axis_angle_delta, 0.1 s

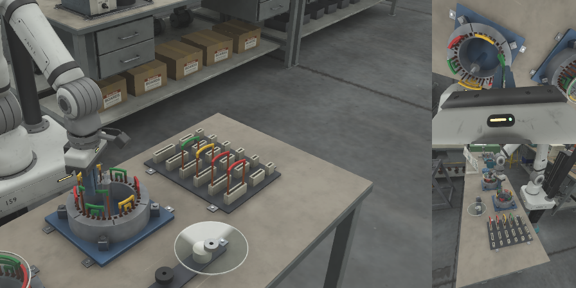R 447 52 1006, 1 -1 -100, 57 -82 1, 4. Camera 1246 -345 1675, -60 59 -54, 68 73 3

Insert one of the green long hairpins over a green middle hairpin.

position: 0.0 0.0 -2.6; rotation: -0.38 0.93 -0.02 0.2; gripper: 0.0
